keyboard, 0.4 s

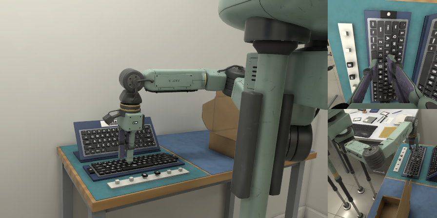R -104 310 861, -3 100 5, -52 -6 85, 24. Camera 352, 1 17 98, 100 -5 0

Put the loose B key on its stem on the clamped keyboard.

> d54 f8 s61 k2 q1 l1
